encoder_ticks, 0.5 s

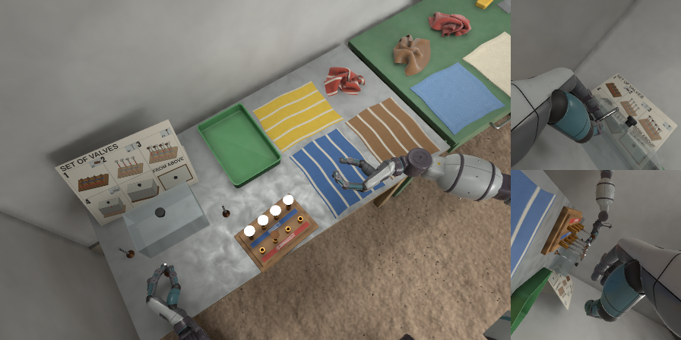R joints 91 69 -60 106 -14 31 2, 798 -222 174, 88 47 -1, -47 88 0, 41, tips 21 27 153, 30 88 155, 6 89 154. L joints 50 35 8 104 29 -33 83, 874 465 134, 82 -55 -17, -57 -80 -17, 3, tips 21 -45 153, 29 -68 154, 5 -69 154. Torso joints 292. Base. Camera 526 261 1268, 37 -20 -91, -58 -81 -6
3080,2833,1368,3260,1894,2398,2070,41,21,27,153,30,88,155,6,89,154,2621,2448,2137,3230,2372,1673,2997,3,21,-45,153,29,-68,154,5,-69,154,292,0,0,2048

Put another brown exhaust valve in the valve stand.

3081,2833,1367,3260,1894,2398,2071,41,21,27,153,30,88,155,6,89,154,2643,2593,2042,3254,2400,1713,2867,0,22,-56,149,29,-61,152,6,-66,153,292,0,0,2048
